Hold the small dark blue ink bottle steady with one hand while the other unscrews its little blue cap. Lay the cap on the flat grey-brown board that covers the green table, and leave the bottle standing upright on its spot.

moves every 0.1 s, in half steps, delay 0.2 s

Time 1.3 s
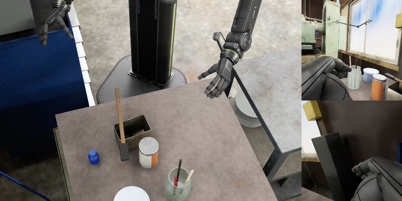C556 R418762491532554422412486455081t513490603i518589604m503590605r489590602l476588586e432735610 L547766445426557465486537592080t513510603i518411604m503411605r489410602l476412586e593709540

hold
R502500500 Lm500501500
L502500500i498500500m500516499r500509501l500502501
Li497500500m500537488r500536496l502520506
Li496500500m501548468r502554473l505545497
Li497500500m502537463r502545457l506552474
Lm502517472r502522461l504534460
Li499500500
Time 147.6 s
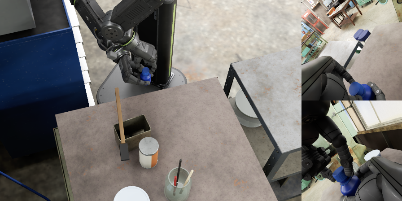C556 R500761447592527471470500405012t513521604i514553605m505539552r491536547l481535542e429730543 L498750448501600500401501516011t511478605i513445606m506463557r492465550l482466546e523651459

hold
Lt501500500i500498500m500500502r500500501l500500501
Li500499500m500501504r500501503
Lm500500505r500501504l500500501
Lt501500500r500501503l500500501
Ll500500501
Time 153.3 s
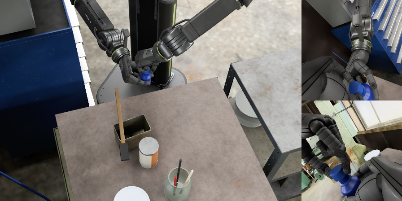C556 R500761447592528471470500405012t513521604i514553605m505539552r491536547l481535542e430730542 L498749447501600500597499477010t513476604i513445606m505462553r491464547l482465543e574666471

hold
L502496502
Rt502516496 L502494502
L502492502
L500492502
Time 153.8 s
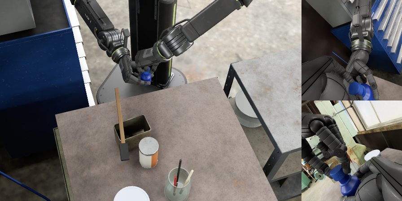C556 R500761447592528471470500405012t513521604i514553605m505539552r491536547l481535542e430730542 L498749447501600500597499477010t512477605i513445606m505463555r491465549l482466545e574666471

Lt501493498i501509498
Lt501494498i501508498
Lt501494499
hold
Li501507499m500500501l500500501
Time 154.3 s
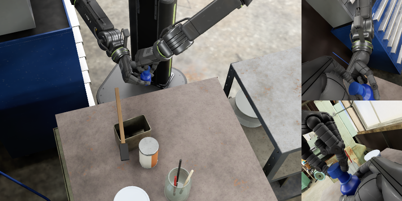C556 R500761447592528471470500405012t514522604i514553605m505539552r491536547l481535542e429730542 L498748447501600500597499477010t512477604i513446605m505463555r491465549l482466545e575665471

hold
hold
hold
L500498504
hold
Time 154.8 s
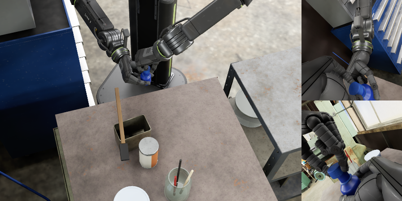C556 R500761447592528471470500405012t514522604i514553605m505539552r491536547l481535542e429730542 L498748447501600500597499477010t512478605i513446606m505463556r491465549l482466545e575665471

hold
Rt499516495
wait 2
L512486498
L528476495
L554480492500500502500
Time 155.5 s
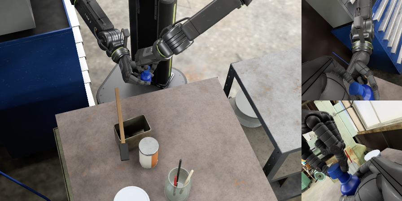C556 R500761447592528471470500405012t514522604i514553605m505539551r491536547l481535542e429730542 L498747447501600500597499477010t512478605i513446606m505463556r491465549l482466545e575665471

L576498489502500502500
L587528485
L587554485502500502500
L577576487502500504500
L566588490
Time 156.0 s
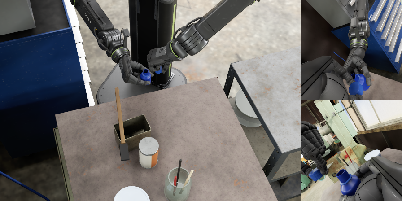C556 R500761447592527471470500405012t514522604i514553605m505539551r491536547l481535542e429730542 L508745445500600500597500477010t512478605i513446606m505463556r491465549l482466545e582666477

L552598494502500502500t500493498i501507498
L542604497502500502500t500491498i501509497l500500499
L532608499502500504500t500490498i501510497m500499499r500499499
L526608501t501489497i502511496m500499498l500499498
L518610501500500502500t501488497r500499498
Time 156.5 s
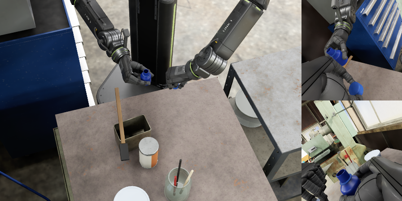C556 R500761447592528471470500405012t514522604i514553605m505539551r491536547l481535542e429730542 L523765442497600503597503477010t512478605i513446606m505463556r491465549l482466545e581674477

L514610502t501486496i502512496m500500498
L508610502
L506606504498498500500
L502596504t502487496
Rt498515495 L502584504
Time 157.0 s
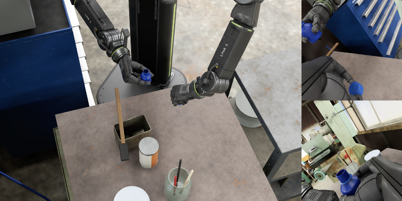C556 R500761447592528471470500405012t514522604i514553605m505539551r491536547l481535542e429730542 L527789442495600504597506477010t512477604i513447605m505462553r491464547l482465543e571690474

L500568504
L500552504
L500532502
L500514502
Lt501491498i501509498
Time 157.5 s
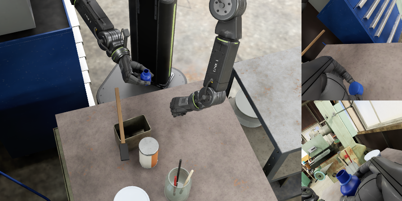C556 R500761447592528471470500405012t513521604i514553605m505539551r491536547l481535542e429730542 L528805442495600504597506478009t512477604i513447605m505463553r491464547l482465543e559706477

Lt501494499i501506499
Lm500500502r500500501l501501501
Lr500501502
L500500502m500500502
L500504502
